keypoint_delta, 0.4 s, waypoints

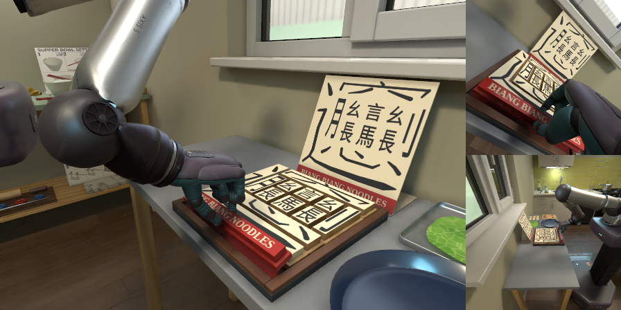R -16 233 378, 26 95 16, 76 -30 58, 8, tips 15 30 124, 15 61 126, 6 45 62, -10 43 56, -22 41 51. Base. Camera 288, 0 35 94, 100 1 0

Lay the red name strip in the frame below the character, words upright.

R493513501514495507502498498t501519494i503482494m500500500r500500500l501499501 B500501500
